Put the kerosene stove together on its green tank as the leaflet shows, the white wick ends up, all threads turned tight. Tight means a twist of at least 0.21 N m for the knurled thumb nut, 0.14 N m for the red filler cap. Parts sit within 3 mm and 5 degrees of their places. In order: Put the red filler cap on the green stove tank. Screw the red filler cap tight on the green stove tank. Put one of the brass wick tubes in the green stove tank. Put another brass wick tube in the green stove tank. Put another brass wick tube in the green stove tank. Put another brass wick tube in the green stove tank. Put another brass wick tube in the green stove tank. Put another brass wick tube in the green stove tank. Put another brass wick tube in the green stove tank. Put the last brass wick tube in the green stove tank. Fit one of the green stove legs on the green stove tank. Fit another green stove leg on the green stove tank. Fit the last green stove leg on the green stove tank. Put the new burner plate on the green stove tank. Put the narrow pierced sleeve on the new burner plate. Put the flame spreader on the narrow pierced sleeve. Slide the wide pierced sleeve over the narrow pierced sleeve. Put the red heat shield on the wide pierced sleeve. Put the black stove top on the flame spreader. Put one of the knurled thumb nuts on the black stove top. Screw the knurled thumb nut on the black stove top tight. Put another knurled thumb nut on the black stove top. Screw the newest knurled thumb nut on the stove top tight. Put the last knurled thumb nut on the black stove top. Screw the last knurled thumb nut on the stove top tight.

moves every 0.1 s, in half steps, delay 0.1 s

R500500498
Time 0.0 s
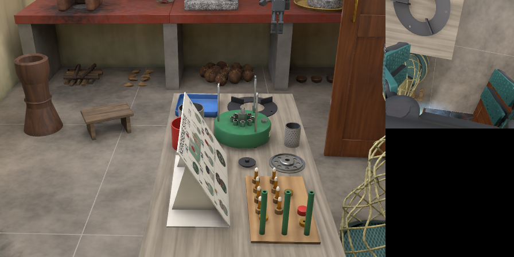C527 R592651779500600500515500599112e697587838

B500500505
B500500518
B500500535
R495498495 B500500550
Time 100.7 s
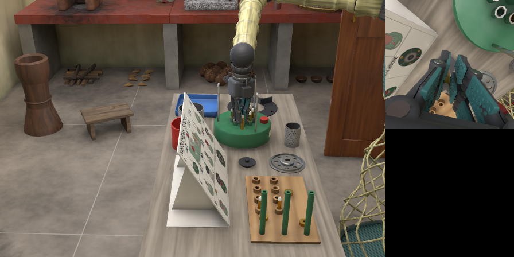C527 R541689642499600499593501536011e572600755

R493474604e546486582
R495478606e550490582
R497486605e554496581
R501500605e555506577
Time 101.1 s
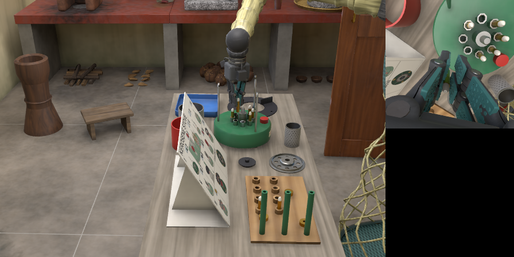C527 R539684666499600499593501536011e583598775

R502514601e555514571
R504540584
R504556560
R503556532502500500500
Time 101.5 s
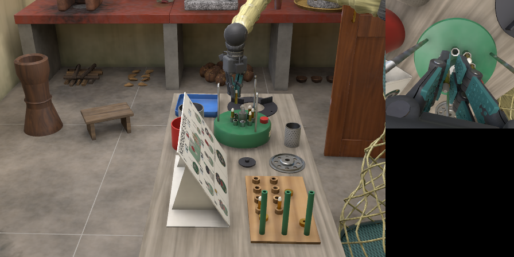C527 R539687687499600499593501536011e595600791

R502544512
R500528502
R502516500
hold
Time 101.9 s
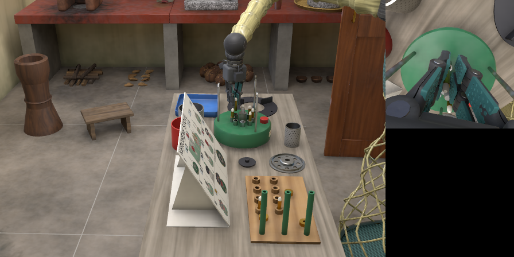C527 R539697692499600500593501536011e596604792

hold
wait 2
R500500498
R499498496
hold
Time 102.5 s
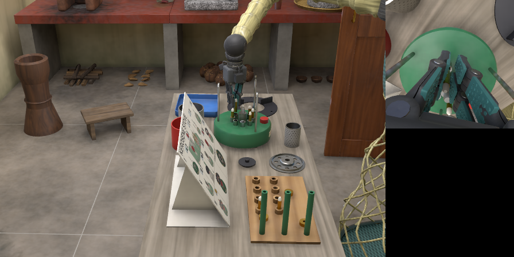C527 R539698692499600500593501536011e596604792

R502498498
R502500500
hold
hold
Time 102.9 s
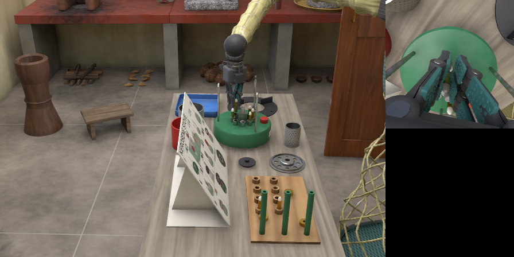C527 R539698692499600500593501536011e596604792

R500502500
R500506500
R500510500
R500510500
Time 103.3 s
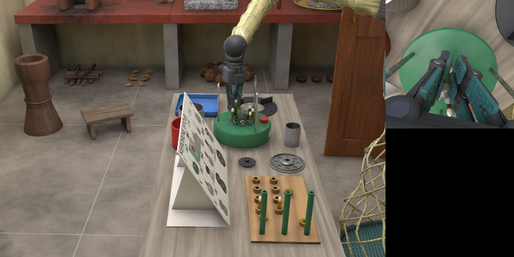C527 R539699692499600500593501536011e596604792

R500508500
R500508500
R500508500
R500510498
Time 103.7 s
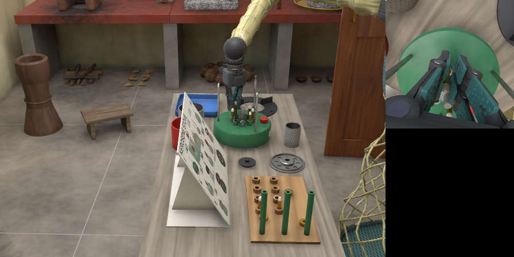C527 R539701692499600500593501536011e595605792

R500510498
R500510500
R500510500
R500510498
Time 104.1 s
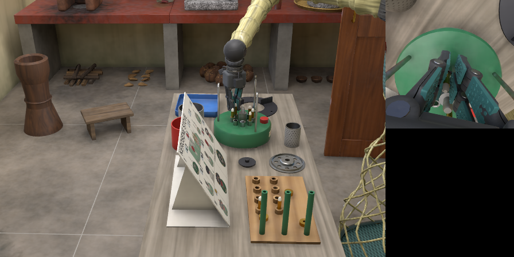C527 R539703692500600500593501536011e595606791

R500510498
R500508500
hold
R500502500
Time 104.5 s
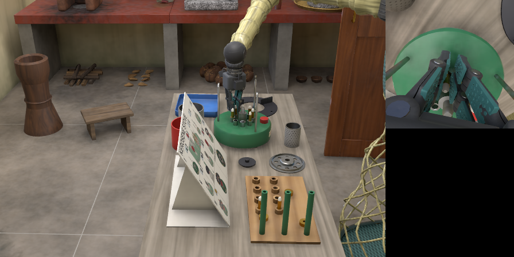C527 R539705692499600500593501536011e595606791

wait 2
R500500500500500500510
R500500500500500500505
hold
R502500498
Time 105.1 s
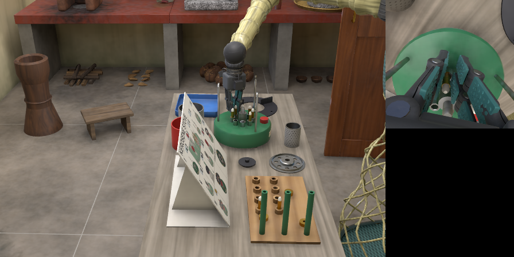C527 R539705692500600499593501536017e595606791

R502492498
R502476498
R500450498e507486507
R499422496e512478512
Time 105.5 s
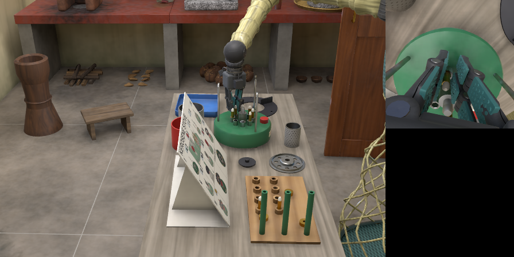C527 R539703692499600499593501536016e595605791

R500406486500498500500e504466501
R502404469500494500500e495462491
R502412445502490500500e478468473
R502430425502486498500
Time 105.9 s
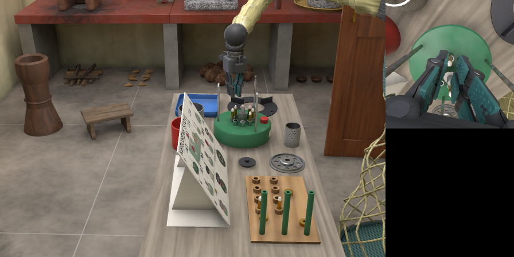C527 R539685689499600499593501538016e596599792

R503454409500484498500
R504472398500480500500
R505488396500480500500
R505500394500480500500e446500415
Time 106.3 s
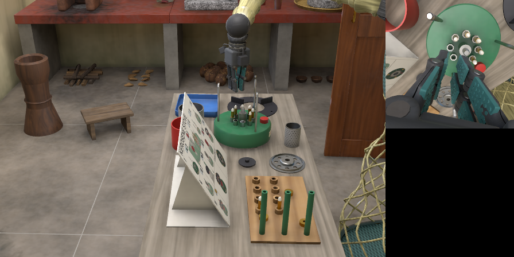C527 R540673671499600500587501549016e587593779

R505510392500478500500
R504518396500480500500
R504522398498480500534
R506526398498480500500
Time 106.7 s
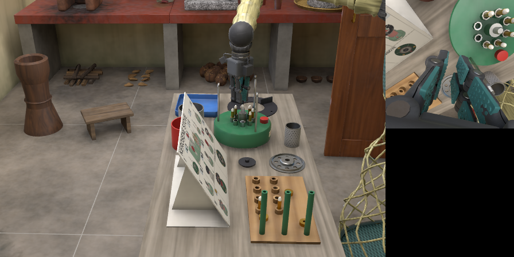C527 R541675648500600501578500562016e575593760

R506528398500480502500e463522408
R504532398500480502500
R504534400498480500500
R504534402498480500500
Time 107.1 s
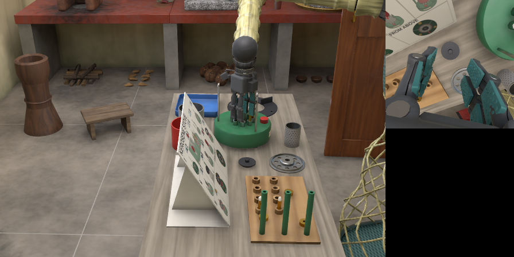C527 R542681625500600501568499574050e567597739

R506534400498480502500
R504534400498480502500
R504534400498480502500e489528407
R504534402498482502500e492532404
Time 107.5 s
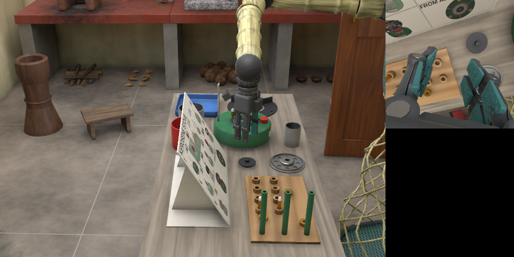C527 R543689603500600500556500583050e562601718

R504536402500482502500
R502534401500480502500
R504534400498480500500
R504534402498480500500
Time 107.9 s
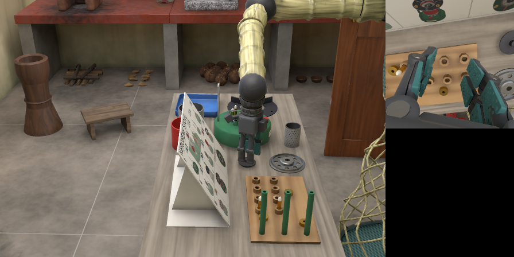C527 R544697581500600501543499590050e562608696

R503532409498482502500
R503528419498484502500
R501522435498486502500
R499516454498490502500
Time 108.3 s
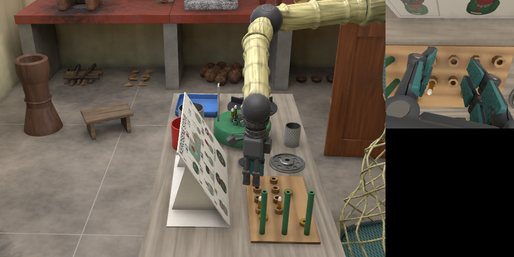C527 R545704561500600501530499595050e565614675

R500510472498494502500
R500506484
R499502492
R499500496
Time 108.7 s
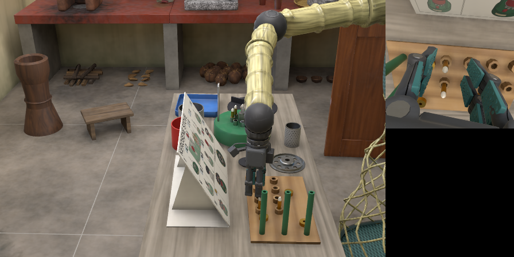C527 R546707554500600500525500597050e567617668

hold
R500500500
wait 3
R500500502
hold
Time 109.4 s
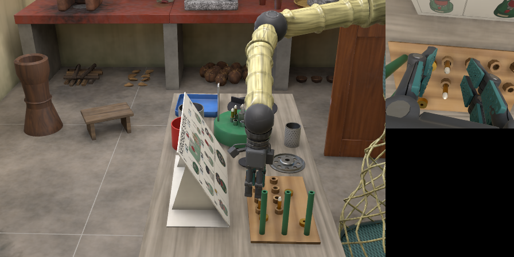C527 R545707553499600500525500597050e567617667

hold
hold
R500512500500498500480
R500524500
R500538500
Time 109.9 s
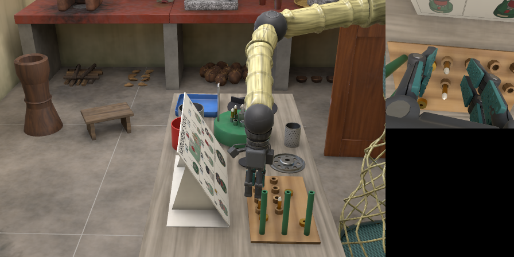C527 R545708553499600500524500597045e567617667

R502546500
R502542500e505532493
R500528500
R500518500
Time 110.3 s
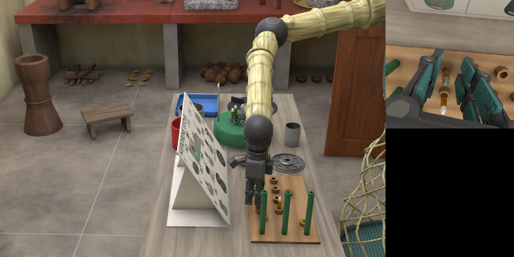C527 R545716553500600500524500597030e568623666

R500510500
R500504500
hold
R500500500500500500470
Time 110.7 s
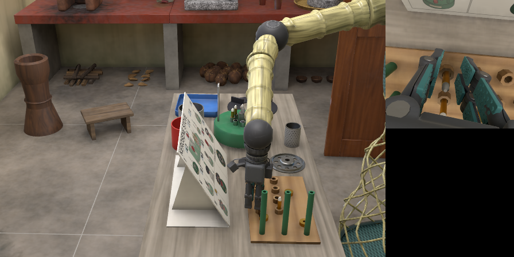C527 R545719553500600500524500597030e568625666

R500498500
hold
hold
hold
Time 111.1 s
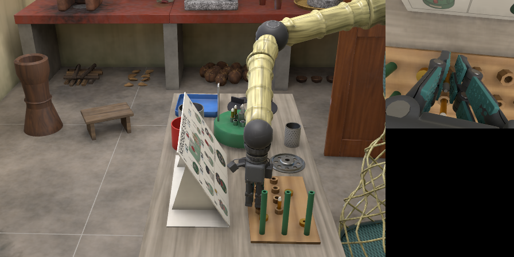C527 R545719553500600500524500597011e568625666

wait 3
R500484500
R500466502
R496448517500496500500
R491440534500492500500
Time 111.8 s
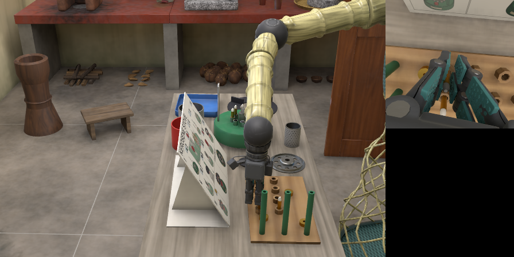C527 R545716553499600500524500597011e568623666

R482444559500486498500
R477452580502478498500
R477460594502474500500
R480464598502474500500
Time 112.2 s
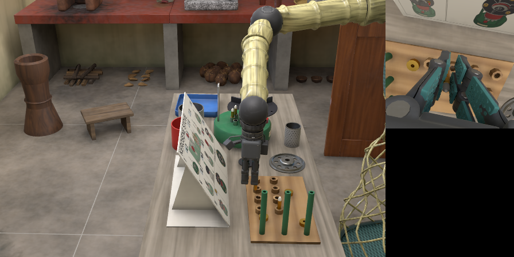C527 R542704565499600499514501599011e564614680

R482472600502474498500
R482476602502474498500e494484598
R486480603500474498500e498490603
R491480604500472498500
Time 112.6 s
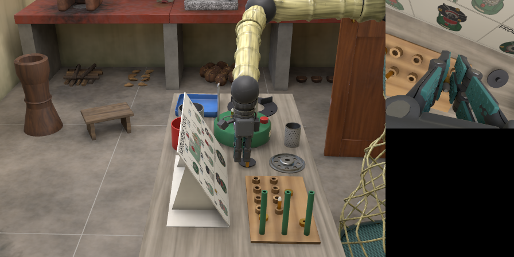C527 R537697587499600500494500600011e562608701

R493480604502472500500
R496484602502472500500
R498486601502472498500
R501486607502472498500e520492598
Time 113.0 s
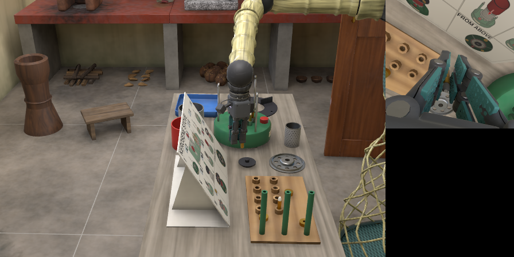C527 R536693609499600499473500596011e563604723

R505488606502472500500
R509490606500472500500
R513492603502472498500
R517494603502474498500
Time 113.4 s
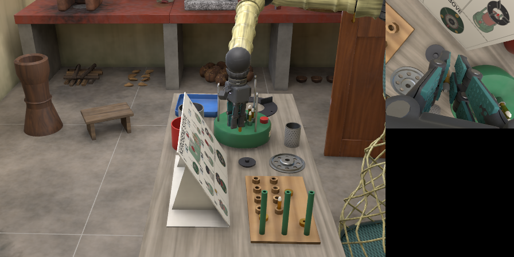C527 R536690633499600499453500588011e568602745

R519500602502474500500e542502595
R523506602502474500500
R523516590502476498500
R519524574500480498500
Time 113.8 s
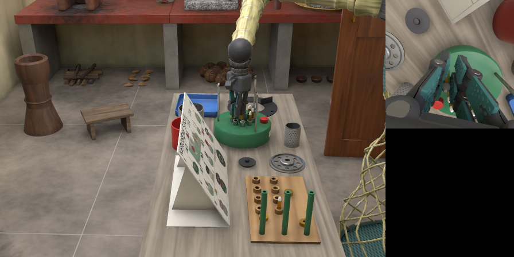C527 R540690655499600500436499577011e577601766

R513530547500488500500
R507528523502494500500
R503522508
R500514500
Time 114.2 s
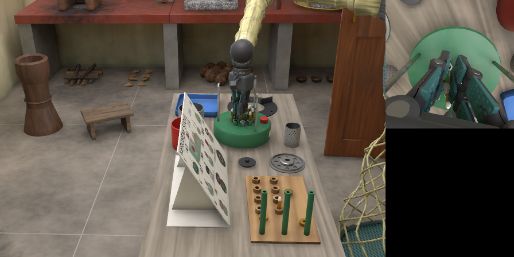C527 R543696667499600500429500570011e583603775

hold
R500500500
hold
hold
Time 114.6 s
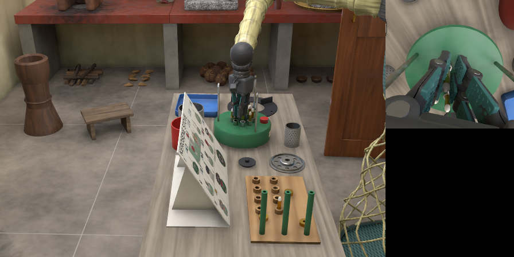C527 R543698667500600500428500570011e583604775

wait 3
R502498498
hold
hold
R500500498
hold
R500502498
R500504498
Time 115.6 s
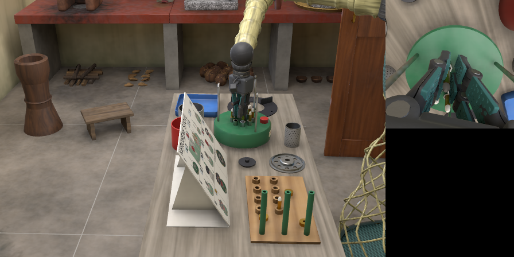C527 R543698667500600500428500570011e582604775

R500508498
R500510498
R500510500
R502510500
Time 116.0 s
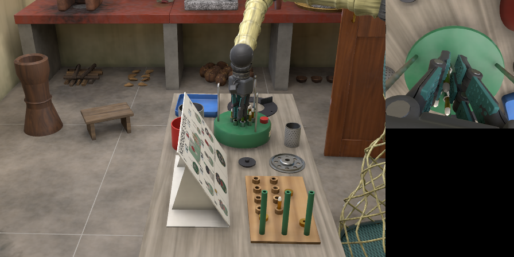C527 R543699667500600500429500570011e582604774

R502510500
R502510500
R500510498
R500510498e500510502
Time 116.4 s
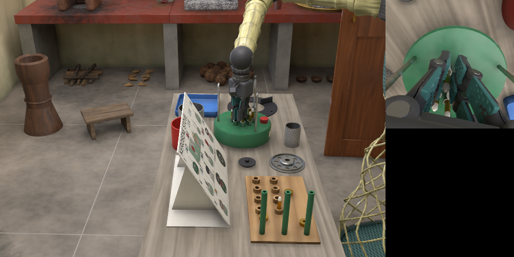C527 R543702667500600500429500570011e582605774

R500510500e500512500
R500510500
R500508498
R500508498
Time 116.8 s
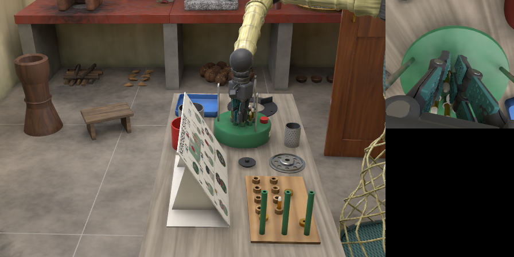C527 R543704667500600500429500570011e582607774

R500506498
R500504498
hold
hold
R500502500498498500510
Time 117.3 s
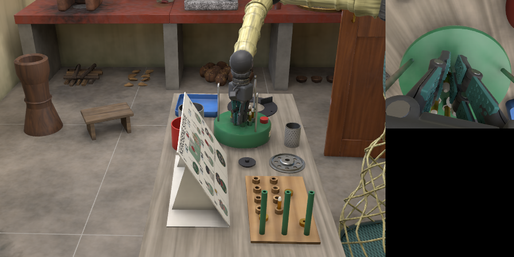C527 R543705667500600500429500570011e581608773

R500502500498498500505
hold
hold
R502490498
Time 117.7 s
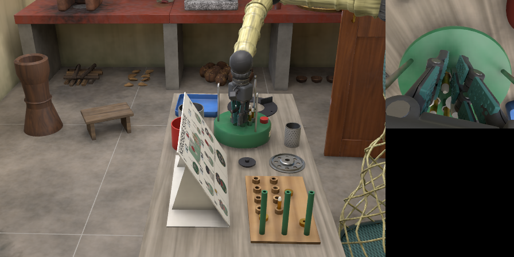C527 R543706667500600499428500569016e582608774

R502474498
R500456498
R499442494
R493442477
